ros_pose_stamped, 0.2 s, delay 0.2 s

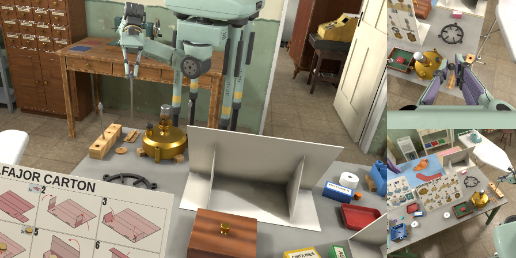R 608 -104 1087, 59 31 -74, 47 -88 1, 15. Base. Camera 1593 509 1485, -83 -30 -47, -38 92 7
pose: {position: {x: 0.6078, y: -0.1043, z: 1.0867}, orientation: {x: -0.905, y: -0.228, z: -0.348, w: 0.084}}
gripper: {position: 0.0146}
base: {forward: 0.0000, left: 0.0000, turn_left: 0.000}

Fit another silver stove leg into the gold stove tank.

pose: {position: {x: 0.5748, y: -0.0560, z: 1.0890}, orientation: {x: -0.855, y: -0.375, z: -0.330, w: 0.143}}
gripper: {position: 0.0069}
